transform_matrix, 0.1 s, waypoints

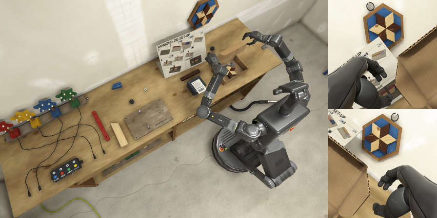R 661 -279 194, 43 17 -89, 87 18 46, 37, tips 15 21 124, 24 73 126, 6 73 125, -10 40 66, -21 39 59. L 671 72 192, 41 -19 -89, -87 22 -45, 37, tips 15 -21 124, 24 -73 126, 6 -72 125, -10 -40 66, -22 -39 60. Base. Camera 90 831 1409, 33 -18 -93, -53 -85 -3
right matrix: -0.240 0.872 0.428 0.661 0.968 0.181 0.174 -0.279 0.075 0.456 -0.887 0.194; gripper: 0.037; thumb: 0.015 0.021 0.124; index: 0.024 0.073 0.126; middle: 0.006 0.073 0.125; ring: -0.010 0.040 0.066; little: -0.021 0.039 0.059
left matrix: -0.278 -0.867 0.414 0.671 -0.958 0.217 -0.188 0.072 0.073 -0.449 -0.891 0.192; gripper: 0.037; thumb: 0.015 -0.021 0.124; index: 0.024 -0.073 0.126; middle: 0.006 -0.072 0.125; ring: -0.010 -0.040 0.066; little: -0.022 -0.039 0.060
base: 0.000 0.000 0.000

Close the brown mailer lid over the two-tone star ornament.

right matrix: -0.239 0.869 0.432 0.660 0.968 0.181 0.172 -0.247 0.072 0.460 -0.885 0.194; index: 0.024 0.072 0.126
left matrix: -0.283 -0.864 0.416 0.666 -0.957 0.223 -0.188 0.041 0.070 -0.451 -0.890 0.193; gripper: 0.038; thumb: 0.015 -0.020 0.124; middle: 0.006 -0.073 0.125; ring: -0.010 -0.040 0.065; little: -0.021 -0.039 0.060
